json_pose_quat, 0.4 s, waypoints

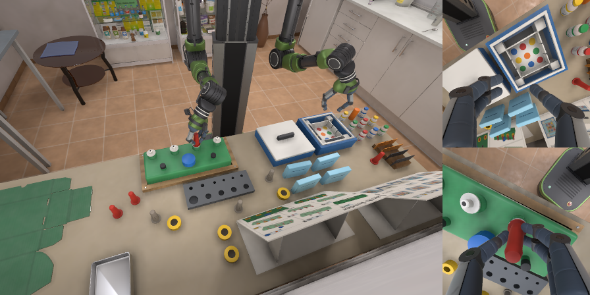R 469 -234 116, -2 -12 -99, -68 73 -7, 15, tips 0 -18 146, 12 16 147, -12 13 146. L 397 390 217, 0 0 -100, 37 93 0, 44, tips 0 31 145, 12 -30 147, -12 -30 147. Base. Camera 1077 -208 814, -62 9 -78, 9 99 4
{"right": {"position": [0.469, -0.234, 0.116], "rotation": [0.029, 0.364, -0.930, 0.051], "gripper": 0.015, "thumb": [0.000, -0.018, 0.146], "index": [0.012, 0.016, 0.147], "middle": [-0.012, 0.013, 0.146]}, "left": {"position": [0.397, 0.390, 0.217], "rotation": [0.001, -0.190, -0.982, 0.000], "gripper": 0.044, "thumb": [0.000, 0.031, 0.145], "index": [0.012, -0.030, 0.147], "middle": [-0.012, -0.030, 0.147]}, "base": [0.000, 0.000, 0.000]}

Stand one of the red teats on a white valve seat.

{"right": {"position": [0.469, -0.235, 0.110], "gripper": 0.000, "thumb": [0.000, -0.008, 0.143], "index": [0.012, 0.004, 0.142], "middle": [-0.012, 0.006, 0.143]}, "left": {"index": [0.012, -0.031, 0.147], "middle": [-0.012, -0.031, 0.147]}}
